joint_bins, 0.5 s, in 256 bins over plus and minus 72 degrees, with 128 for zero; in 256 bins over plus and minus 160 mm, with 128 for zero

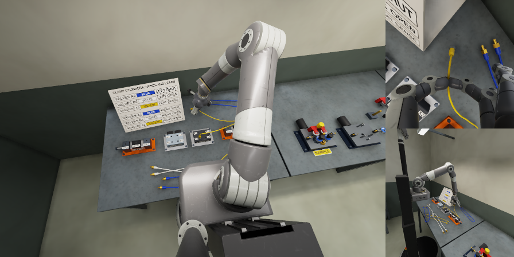R joints 18 57 23 104 -48 23 71, 614 31 87, 11 10 -99, 72 -70 1, 0, tips 0 -13 158, 30 98 175, 0 6 161, -30 102 174. Torso joints 979. Base. Head -7 62. Camera 4 147 979, 47 -6 -88, -13 -99 0

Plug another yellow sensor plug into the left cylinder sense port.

129 143 118 120 129 115 132 0 128 128 129 128 126 129 128 126 128 128 128 128 129 128 128 128 128 128
